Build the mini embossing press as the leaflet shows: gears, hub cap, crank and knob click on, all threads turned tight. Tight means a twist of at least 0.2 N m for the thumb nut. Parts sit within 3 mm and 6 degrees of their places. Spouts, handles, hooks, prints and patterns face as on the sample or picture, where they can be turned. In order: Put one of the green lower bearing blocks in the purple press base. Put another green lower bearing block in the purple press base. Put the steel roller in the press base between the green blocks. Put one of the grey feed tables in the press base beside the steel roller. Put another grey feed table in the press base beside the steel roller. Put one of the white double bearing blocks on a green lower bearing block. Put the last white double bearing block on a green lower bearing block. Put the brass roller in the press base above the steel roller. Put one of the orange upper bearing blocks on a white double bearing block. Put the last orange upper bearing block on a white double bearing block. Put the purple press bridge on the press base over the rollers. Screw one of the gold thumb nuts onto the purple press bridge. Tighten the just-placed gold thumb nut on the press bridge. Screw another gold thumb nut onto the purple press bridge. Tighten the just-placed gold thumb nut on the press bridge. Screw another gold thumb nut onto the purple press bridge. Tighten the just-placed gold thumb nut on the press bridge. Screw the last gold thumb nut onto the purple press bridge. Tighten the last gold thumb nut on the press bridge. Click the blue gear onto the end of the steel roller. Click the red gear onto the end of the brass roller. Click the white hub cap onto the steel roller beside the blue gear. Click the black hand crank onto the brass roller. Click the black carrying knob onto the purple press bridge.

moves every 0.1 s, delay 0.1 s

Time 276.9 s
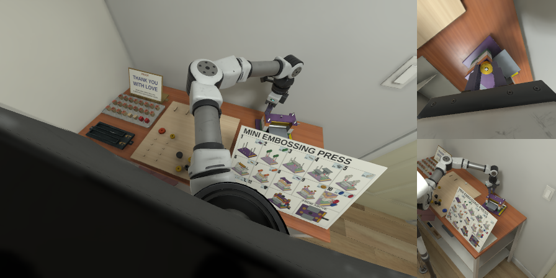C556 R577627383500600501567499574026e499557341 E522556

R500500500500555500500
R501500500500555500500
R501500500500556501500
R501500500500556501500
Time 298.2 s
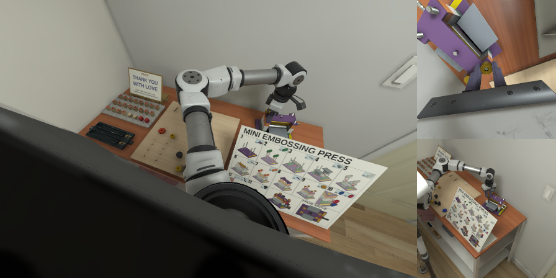C556 R575627371501600502436502423024e490563340 E522556

R500500500501558501500
R500500500500557501500
R500500500500557502500
R500500500501558502500
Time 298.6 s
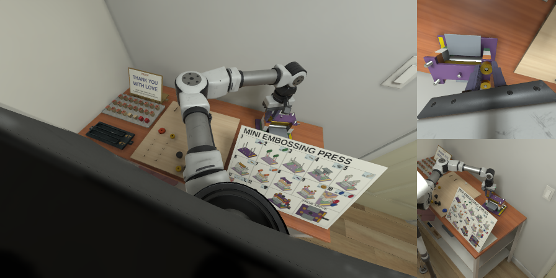C556 R575627371501600502400501494024e490565340 E522556

R500500500501558502500
R500500500500558502500
R500500500500554502500
R500500500501535501500
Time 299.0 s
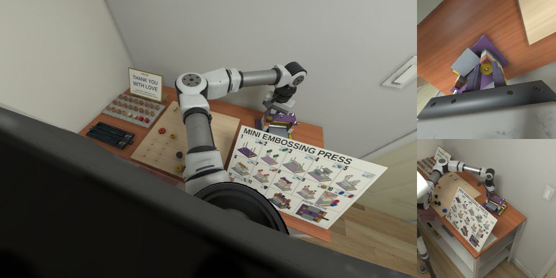C556 R575627371501600502427499569024e490566340 E522556

hold
hold
hold
R500500500500500500510
R500500500500500500509
